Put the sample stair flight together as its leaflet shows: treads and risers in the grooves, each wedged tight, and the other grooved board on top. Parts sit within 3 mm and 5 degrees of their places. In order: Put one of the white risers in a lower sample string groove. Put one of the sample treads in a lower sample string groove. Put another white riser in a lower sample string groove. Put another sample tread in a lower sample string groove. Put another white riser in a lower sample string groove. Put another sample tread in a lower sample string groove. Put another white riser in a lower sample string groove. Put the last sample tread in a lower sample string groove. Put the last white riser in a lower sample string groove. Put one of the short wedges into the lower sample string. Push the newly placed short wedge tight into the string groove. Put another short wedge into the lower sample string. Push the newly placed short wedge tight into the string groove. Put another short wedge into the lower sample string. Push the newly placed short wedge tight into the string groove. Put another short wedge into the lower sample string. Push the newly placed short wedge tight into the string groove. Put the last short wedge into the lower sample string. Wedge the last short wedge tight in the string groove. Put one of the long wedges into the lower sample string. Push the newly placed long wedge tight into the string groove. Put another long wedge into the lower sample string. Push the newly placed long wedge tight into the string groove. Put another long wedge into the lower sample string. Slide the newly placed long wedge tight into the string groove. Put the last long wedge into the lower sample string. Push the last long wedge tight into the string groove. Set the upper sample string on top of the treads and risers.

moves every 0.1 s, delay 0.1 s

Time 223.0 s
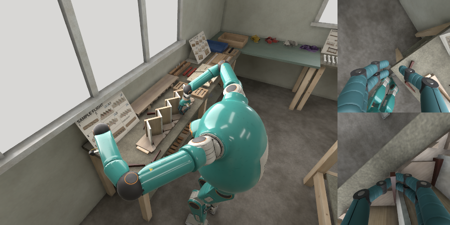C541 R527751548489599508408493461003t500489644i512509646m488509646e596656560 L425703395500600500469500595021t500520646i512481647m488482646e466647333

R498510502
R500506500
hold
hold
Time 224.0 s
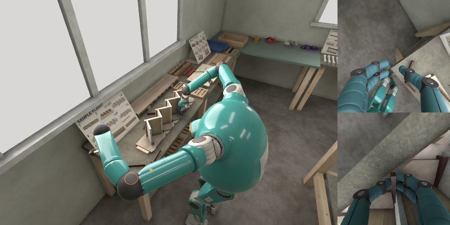C541 R525754549490599508408494460006t500488644i512512647m488511646e593658561 L425703395500600500469500595021t500520646i512481647m488482646e466647333

Rt500495500i500503499m500503499
Rt500492501i500506499m500506500
Rt500490502i500507500
Rt500489503i500507501
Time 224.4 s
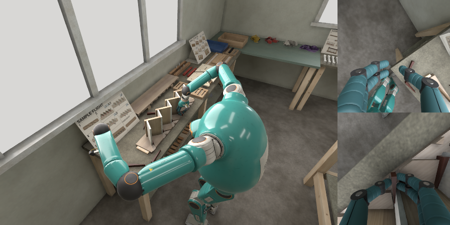C541 R525755549490599508408494460010t500486643i512514646m488514646e593658561 L425703395500600500469500595021t500520646i512481647m488482646e466647333

Rt500490503i500506501
Rt500495502i500504501
Rt500501500i500499500m500498499
Rt500507498i500493498m500493498
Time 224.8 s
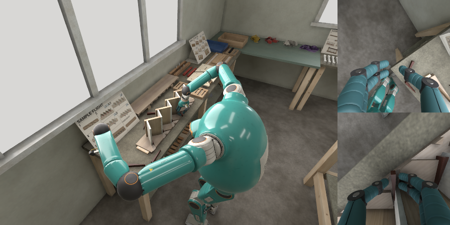C541 R525754549490599508408494460020t500481644i512519646m488517646e593658561 L425703395499600500469500595021t500520646i512481647m488482646e466647333

Rt500513495i500488496m500489496
R501502500499499501500t500514495i500487496m500489496
R501497497499496502500t500495503i500504502m500506502
R503491493500492504500t500491504i500508503m500509503
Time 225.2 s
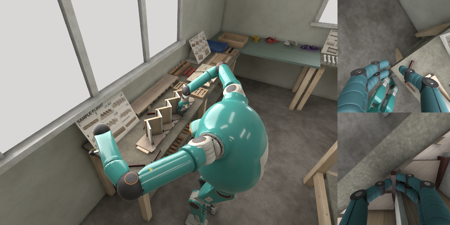C541 R525755549489599507409493459005t500489642i512512644m488510644e595658561 L425703395500600500469500595021t500520646i512481647m488482646e466647333

R504489490500488507500t500490504i500508503m500511503
R504491489500485508500t500496501i500504501m500504501
R504495490499484508500i500501500
R503498490498483508500t500501500i500499500
